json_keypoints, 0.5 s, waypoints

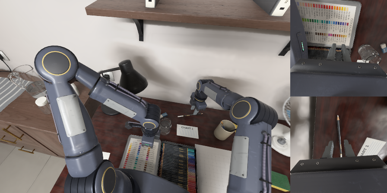R 637 -84 46, 0 0 -100, -87 -49 0, 30. L 300 106 133, 0 0 -100, 99 15 0, 15. Base. Camera 47 29 760, 62 24 -75, 36 -93 0
{"right": {"points": [636.3, -83.1, 166.2, 658.5, -71.2, 46.2, 614.6, -95.9, 46.2]}, "left": {"points": [300.5, 105.2, 253.4, 317.4, 108.2, 133.3, 283.1, 102.9, 133.4]}, "base": [0.0, 0.0, 0.000]}

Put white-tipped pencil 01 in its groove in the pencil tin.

{"right": {"points": [635.5, -88.3, 142.2, 652.1, -79.3, 22.3, 620.1, -96.7, 22.1]}, "left": {"points": [300.4, 105.1, 253.1, 317.3, 108.1, 133.1, 283.0, 102.8, 133.1]}, "base": [-0.1, -0.1, 0.000]}
